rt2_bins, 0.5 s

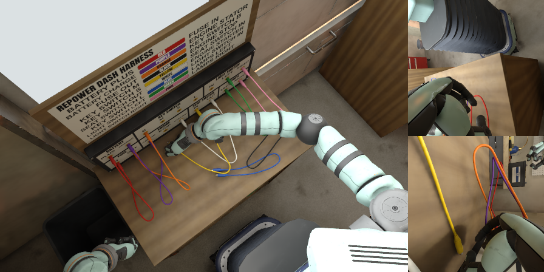R 619 62 31, 59 15 -80, -24 97 0, 10, tips 15 24 90, 14 56 92, 6 37 62. L 445 344 144, 60 3 -80, 52 74 42, 10, tips 14 -23 90, 14 -56 91, 5 -36 63. Base. Camera 302 155 1075, 25 -18 -95, -59 -81 0

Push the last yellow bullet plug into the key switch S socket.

0 127 128 107 133 129 128 223 128 128 128 128 128 128 128 128 128 128 128 128 128 128 128 222 128 128 128 128 128 128 128 128 128 128 128 128
